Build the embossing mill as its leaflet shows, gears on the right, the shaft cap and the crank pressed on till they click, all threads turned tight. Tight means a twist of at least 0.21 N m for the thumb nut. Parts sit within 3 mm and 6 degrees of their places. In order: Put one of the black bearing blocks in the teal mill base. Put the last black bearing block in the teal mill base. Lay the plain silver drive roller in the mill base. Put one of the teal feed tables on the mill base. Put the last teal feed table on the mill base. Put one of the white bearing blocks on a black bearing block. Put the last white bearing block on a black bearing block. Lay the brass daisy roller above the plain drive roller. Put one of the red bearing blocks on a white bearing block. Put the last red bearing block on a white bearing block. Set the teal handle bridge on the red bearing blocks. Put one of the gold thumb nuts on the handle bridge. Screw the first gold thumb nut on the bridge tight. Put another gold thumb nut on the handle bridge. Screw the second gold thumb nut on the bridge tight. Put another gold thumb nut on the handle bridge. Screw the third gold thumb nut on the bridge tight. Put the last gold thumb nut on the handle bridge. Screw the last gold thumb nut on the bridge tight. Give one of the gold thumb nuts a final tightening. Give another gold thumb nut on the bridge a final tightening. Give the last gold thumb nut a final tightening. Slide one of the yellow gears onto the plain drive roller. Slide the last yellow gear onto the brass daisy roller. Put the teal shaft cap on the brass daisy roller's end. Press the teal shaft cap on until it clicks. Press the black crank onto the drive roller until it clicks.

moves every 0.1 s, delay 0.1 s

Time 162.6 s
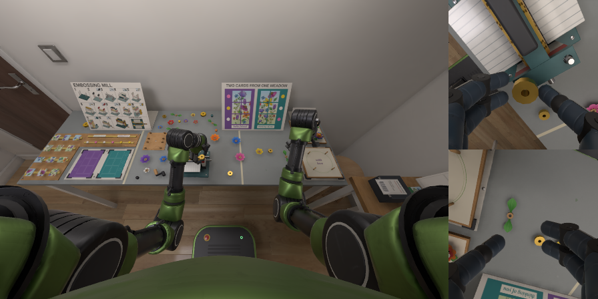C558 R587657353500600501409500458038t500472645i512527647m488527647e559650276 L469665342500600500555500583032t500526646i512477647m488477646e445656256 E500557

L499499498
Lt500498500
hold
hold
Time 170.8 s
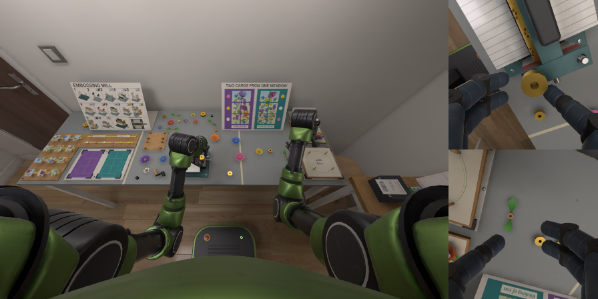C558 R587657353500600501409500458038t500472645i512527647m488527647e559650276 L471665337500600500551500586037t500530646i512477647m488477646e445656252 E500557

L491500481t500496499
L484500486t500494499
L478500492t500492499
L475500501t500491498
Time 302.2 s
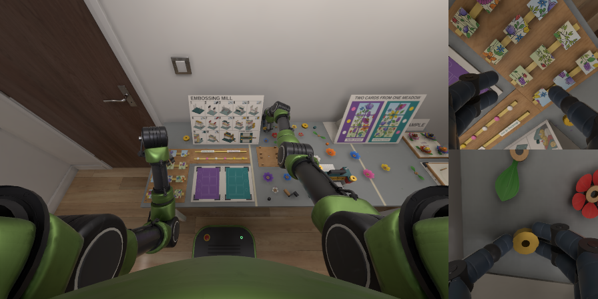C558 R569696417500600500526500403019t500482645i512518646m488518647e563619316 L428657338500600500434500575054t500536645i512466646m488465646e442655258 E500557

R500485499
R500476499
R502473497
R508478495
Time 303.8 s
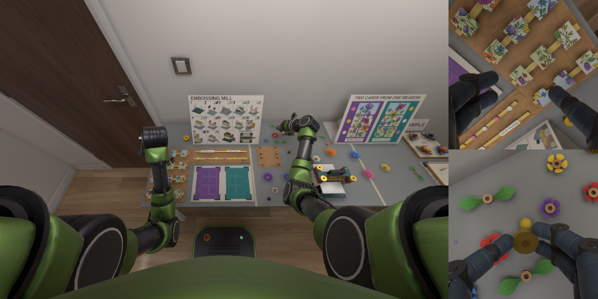C558 R598684397525581554597484479020t500481646i512517647m488518647e569645285 L428657338500600500434500575054t500536645i512466646m488465646e442655258 E500557

R530495473505459462500
R530494474498460463500
R530494474493462464500
R531494474488462465500
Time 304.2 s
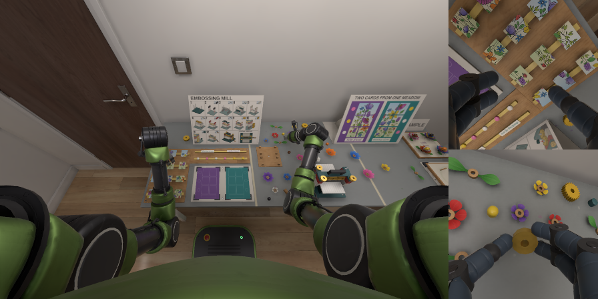C558 R607682390529570565585450517020t500481646i512517647m488518647e570648279 L428657338500600500434500575054t500536645i512466646m488465646e442655258 E500557

R531495474486463465500
R531494474484464465500
R531494474484464465500
R531493474483464465500
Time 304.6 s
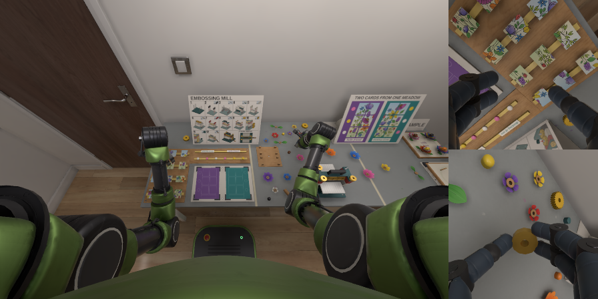C558 R617681381528569566545429555020t500481646i512517647m488518647e571647278 L428657338500600500434500575054t500536645i512466646m488465646e442655258 E500557

R532493474482463467500
R532494474478462469500
R532494475474462472500
R532495476469460476500
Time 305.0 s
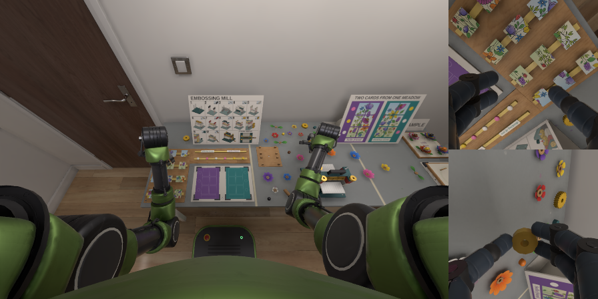C558 R627679373526574562490438578020t500481646i512517647m488518647e572647278 L428657338500600500434500575054t500536645i512466646m488465646e442655258 E500557

R532496476465458480500
R533496477463455485500
R533496477462453489500
R533496477464452493500
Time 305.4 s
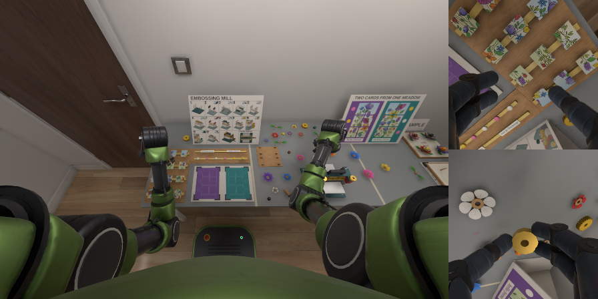C558 R638679365515591539441477578020t500481646i512517647m488518647e577643284 L428657338500600500434500575054t500536645i512466646m488465646e442655258 E500557

R532497476466451497500
R531498477470452500500
R528498478475455501500
R522498483483465502500
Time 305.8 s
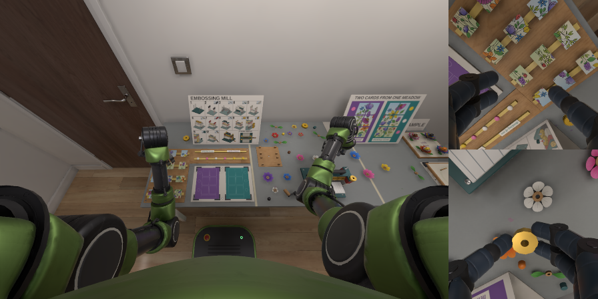C558 R649679356502600507406500534020t500481646i512517647m488518647e583639288 L428656338500600500434500575054t500536645i512466646m488465646e442655258 E500557

R514498487489475502500
R507498493494486501500
Rt500508497i500497499m500494498
hold
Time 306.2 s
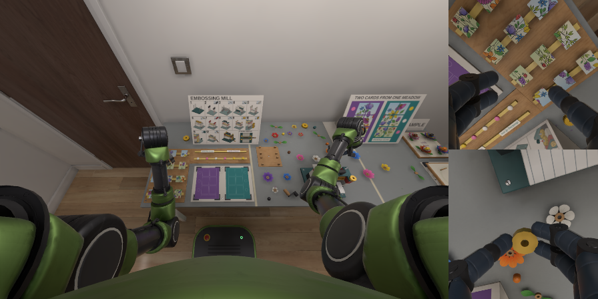C558 R652679354500600500402500518020t500481646i512517647m488518647e585638288 L428656338500600500434500575054t500536645i512466646m488465646e442655258 E500557

hold
hold
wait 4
R498497499 L499498499
R499492499e500493501 L499493499e500494501
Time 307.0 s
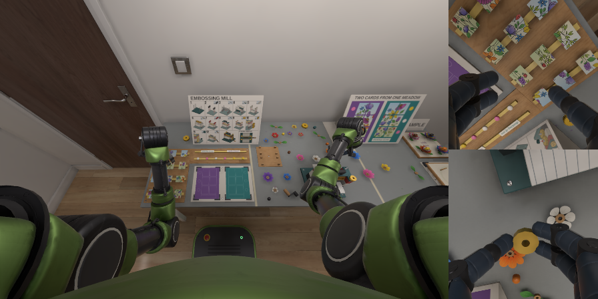C558 R652679354500600499402500517019t500482645i512518647m488518647e585638288 L428656338500600500434500575054t500536645i512466646m488465646e442655258 E500557

R499485499e500486501 L499486499e500486501
R499476499e500478501 L499478499e500478501
R499469499e501473501 L499471499e500474503
R499466499e501471501 L499467499e500472505
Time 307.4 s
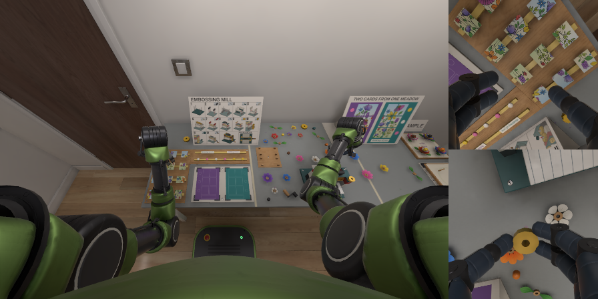C558 R652678354500600499402500517019t500482645i512518647m488518647e585637287 L428656338500600500434500575054t500536645i512466646m488465646e442654258 E500557

R499468499e501471501 L499468499e500472504
R499470499e501472501 L499471499e500472502
R499472499e500472501 L499473499e500473501
R499472499e500472501 L499473499e500473501
